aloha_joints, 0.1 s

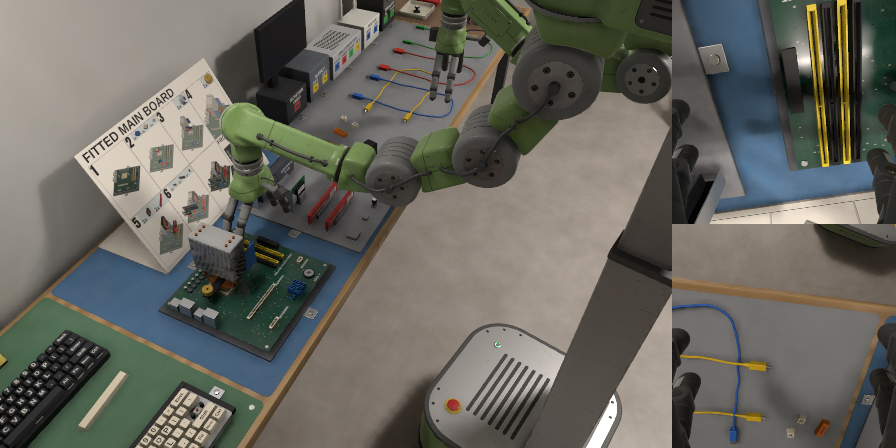R joints 6 -19 79 56 113 156 -3, 479 -237 159, 0 0 -100, -34 94 0, 126, tips 18 -74 147, 18 74 147, -18 74 147, -18 -74 147. L joints 17 25 20 56 135 127 29, 581 352 52, 0 1 -100, -2 100 1, 126, tips 19 73 147, 18 -74 147, -18 -74 146, -18 73 147. Torso joints 742. Base. Camera -148 958 930, 46 -55 -69, -78 -63 -2
[0.299, 0.441, 0.356, 0.975, 2.349, 2.216, 0.500, 1.00, 0.019, 0.073, 0.147, 0.018, -0.074, 0.147, -0.018, -0.074, 0.146, -0.018, 0.073, 0.147, 0.097, -0.329, 1.381, 0.970, 1.968, 2.725, -0.049, 1.00, 0.018, -0.074, 0.147, 0.018, 0.074, 0.147, -0.018, 0.074, 0.147, -0.018, -0.074, 0.147, 0.742, 0.000, 0.000, 0.000]

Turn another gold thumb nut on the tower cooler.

[0.283, 0.367, 0.405, 1.037, 2.323, 2.267, 0.463, 1.00, 0.018, 0.075, 0.146, 0.018, -0.074, 0.146, -0.018, -0.074, 0.146, -0.018, 0.073, 0.147, 0.099, -0.347, 1.395, 0.978, 1.965, 2.729, -0.054, 1.00, 0.018, -0.074, 0.147, 0.018, 0.074, 0.147, -0.018, 0.074, 0.147, -0.018, -0.074, 0.147, 0.742, 0.001, 0.001, 0.000]
